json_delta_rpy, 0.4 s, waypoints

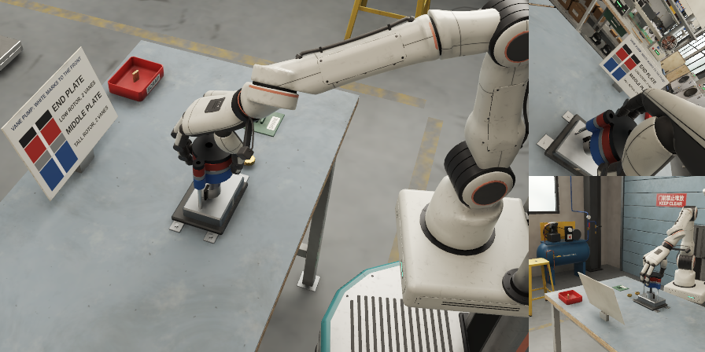R 617 30 141, -6 -19 -98, 96 -27 0, 77, tips 22 17 177, 34 115 178, 9 115 178, -14 61 80, -31 59 73. Base. Camera 479 975 1097, 2 -69 -72, -100 -7 4

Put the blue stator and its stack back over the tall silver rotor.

{"arm": {"position": {"x": 0.4, "y": 0.5, "z": -7.7}, "rotation": {"roll": 0.0, "pitch": -0.1, "yaw": 0.0}, "grip": 0.46, "thumb": {"thumb_x": 2.4, "thumb_y": 42.8, "thumb_z": -9.1}, "index": {"index_x": -2.2, "index_y": -23.7, "index_z": -4.0}, "middle": {"middle_x": 0.0, "middle_y": -21.5, "middle_z": -5.1}, "ring": {"ring_x": -0.2, "ring_y": 0.4, "ring_z": -0.3}, "little": {"little_x": 0.8, "little_y": -0.5, "little_z": 0.5}}, "base": {"forward": 0.2, "left": 0.0, "turn_left": 0.0}}
